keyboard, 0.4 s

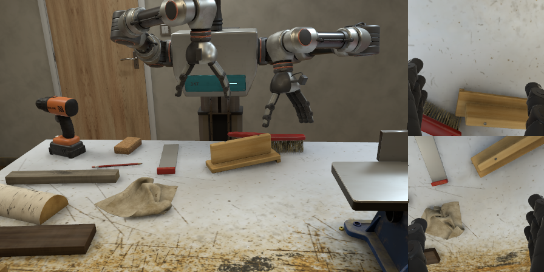R -13 255 1068, 0 100 0, 99 0 -13, 126, tips 0 -75 145, 23 74 147, 0 74 147, -23 74 147. L 243 360 1083, 4 96 -28, -92 -7 -39, 126, tips 0 76 145, 23 -74 147, 0 -74 147, -23 -74 147. Base. Camera 535, -1 35 94, 100 4 0

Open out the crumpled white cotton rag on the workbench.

L> a6 r13 s6 k4 q1 l5
